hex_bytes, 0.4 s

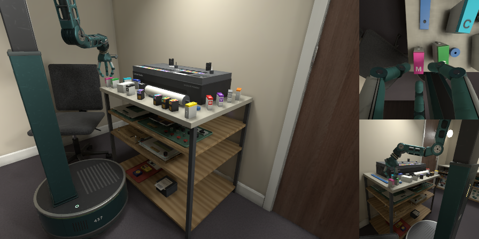R -522 237 1391, 1 100 0, 28 0 -96, 43, tips 0 -29 152, 26 15 153, -26 15 152. Base. Camera 1107, 1 38 92, 100 -2 0

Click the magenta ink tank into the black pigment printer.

7EF8009148237ED81DB68800800800800800800800800800800800800
